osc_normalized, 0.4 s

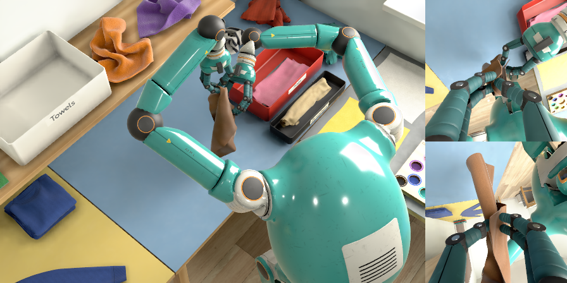R 405 97 245, -59 64 -49, -80 -56 21, 10, tips 0 -14 145, 12 13 146, -12 13 147. L 412 139 375, 0 -6 -100, -11 -99 6, 0, tips 0 5 144, 12 -8 146, -12 -7 146. Base. Camera -539 610 1614, 52 -24 -82, -47 -88 -4

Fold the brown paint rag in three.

[0.000, 0.000, 0.000, 0.000, 0.000, 0.000, 0.94, 0.000, 0.032, 0.000, 0.000, -0.026, 0.000, 0.000, -0.030, 0.004, 0.000, 0.000, 0.000, 0.000, 0.000, 0.000, 0.99, 0.000, 0.000, 0.000, 0.000, 0.000, 0.000, 0.000, 0.000, 0.000, 0.000, 0.000, 0.000]
